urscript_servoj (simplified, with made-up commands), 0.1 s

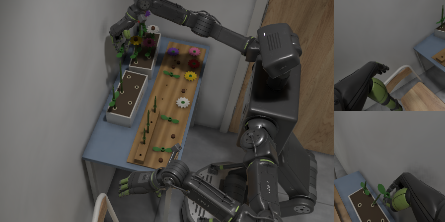R joints 86 24 -49 57 75 -82 6, 646 -139 1092, -12 22 -97, 90 44 -1, 5, tips 16 32 125, 16 59 126, 7 45 64, -10 42 57, -22 41 52. L joints 54 104 -38 116 94 -66 19, 382 448 1071, 0 0 -100, -100 0 0, 96, tips 15 12 123, 21 -106 124, 4 -106 125, -13 -107 122, -28 -104 102. Torso joints 396. Base. Camera 221 992 2254, 11 -60 -80, -97 -25 5
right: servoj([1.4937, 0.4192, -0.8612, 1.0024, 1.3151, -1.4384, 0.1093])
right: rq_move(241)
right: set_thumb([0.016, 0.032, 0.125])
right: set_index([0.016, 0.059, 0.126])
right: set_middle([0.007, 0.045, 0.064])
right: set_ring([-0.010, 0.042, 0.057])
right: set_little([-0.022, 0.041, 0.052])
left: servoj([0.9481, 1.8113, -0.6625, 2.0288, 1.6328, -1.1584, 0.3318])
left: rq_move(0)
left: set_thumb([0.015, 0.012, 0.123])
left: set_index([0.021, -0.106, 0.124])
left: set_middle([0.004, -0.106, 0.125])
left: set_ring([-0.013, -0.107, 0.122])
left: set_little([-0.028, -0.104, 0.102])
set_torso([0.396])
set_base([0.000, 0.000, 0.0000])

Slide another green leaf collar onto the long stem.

right: servoj([1.4621, 0.4200, -0.8586, 1.0362, 1.3052, -1.4058, 0.1282])
right: rq_move(255)
right: set_thumb([0.017, 0.040, 0.123])
right: set_index([0.017, 0.050, 0.123])
right: set_middle([0.007, 0.044, 0.065])
right: set_ring([-0.010, 0.043, 0.057])
right: set_little([-0.021, 0.041, 0.053])
set_base([0.000, 0.000, 0.0001])
